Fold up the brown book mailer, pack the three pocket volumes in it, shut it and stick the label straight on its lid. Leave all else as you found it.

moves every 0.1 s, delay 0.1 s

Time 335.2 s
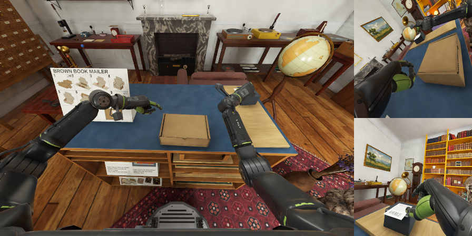C547 R597596399546550573569428506018t515523625i515570625m506543574r490540567l479539560e569610286 L464606358526595516421530446000t532422595i528391622m505460564r490462559l478463555e387586278 E500547

hold
hold
hold
hold
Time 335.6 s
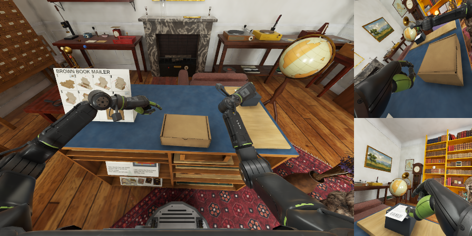C547 R598594400546549574569428504018t515523625i515570625m506543574r490540567l479539560e569611290 L464605359526595518421531446000t532422595i528391622m505460564r490462559l478463555e387586283 E500547

hold
hold
hold
hold
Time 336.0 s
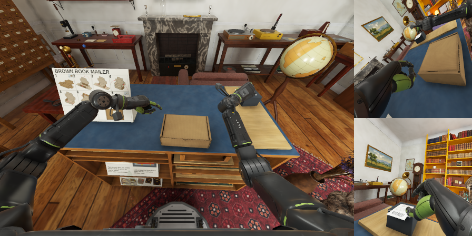C547 R597595399546549574569428505018t515523625i515570625m506543574r490540567l479539560e569611288 L464605359526595517421531446000t532422595i528391622m505460564r490462559l478463555e387586281 E500547

hold
R503517502
R506531504500499500500
R507537505
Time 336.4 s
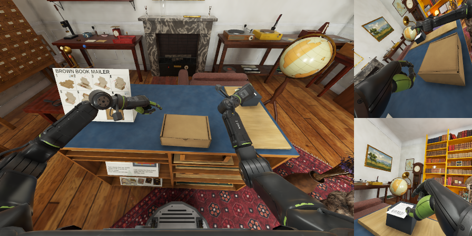C547 R599601400546549574569428505018t515523625i515570625m506543574r490540567l479539560e569611288 L464606359526595517421531446000t532422595i528391622m505460564r490462559l478463555e387586281 E500547

R508532506500499501500
R508525509
R508517512
R508510513
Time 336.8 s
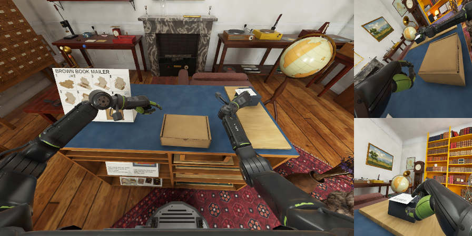C547 R602612404545549575569428506018t515523625i515570625m506543574r490540567l479539560e569609290 L464605359526595517421531446000t532422595i528391622m505460564r490462559l478463555e387586281 E500547

R507504512
R506501510
R506500509
R504500505
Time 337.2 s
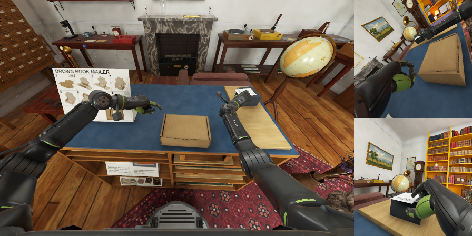C547 R605613409545549575569428506018t515523625i515570625m506543574r490540567l479539560e569604295 L464605359526595517421531446000t532422595i528391622m505460564r490462559l478463555e387586281 E500547

hold
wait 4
R502501499
hold
hold
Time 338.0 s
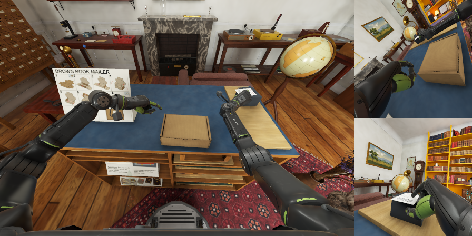C547 R606613410545550574569428506018t515523625i515570625m506543574r490540567l479539560e569603296 L464605359526595517421531446000t532422595i528391622m505460564r490462559l478463555e387586281 E500547

hold
Rt500506500i500496500
hold
Rt500506500i500496500
Rt500505500i500496500
